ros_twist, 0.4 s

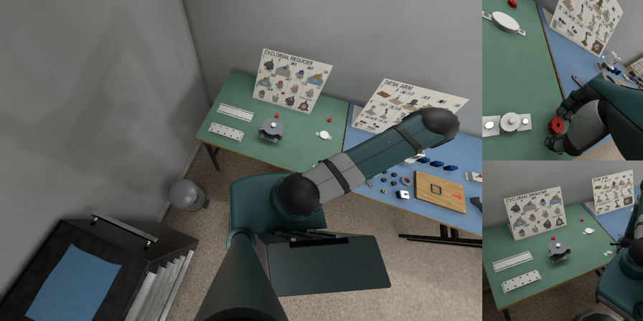R 230 -374 24, 0 0 -100, 38 -93 0, 38, tips 15 20 124, 21 73 126, 4 73 125. Base. Camera -4 169 927, 36 -2 -93, -7 -100 0

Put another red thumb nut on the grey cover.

twist: {linear: {x: 0.000, y: 0.000, z: -0.009}, angular: {x: 0.00, y: 0.00, z: 0.00}}
gripper: {position: 0.036}
thumb: {thumb_x: 0.000, thumb_y: 0.006, thumb_z: 0.000}
index: {index_x: 0.000, index_y: -0.008, index_z: 0.000}
middle: {middle_x: 0.000, middle_y: -0.006, middle_z: 0.000}
cmd_vel: {linear: {x: 0.000, y: 0.000}, angular: {z: 0.000}}
